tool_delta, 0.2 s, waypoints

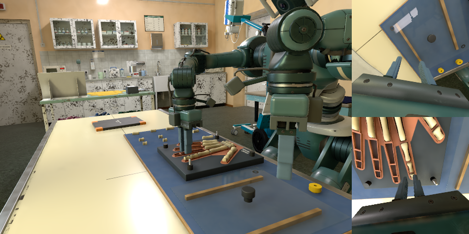R 19 237 663, 0 100 -1, 52 0 -86, 15. L 174 165 362, -1 100 0, 41 0 91, 46. Base. Camera 1034, -1 21 98, 100 4 0

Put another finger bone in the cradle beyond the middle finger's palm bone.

R529478487500500499508 L500500500 B500500500
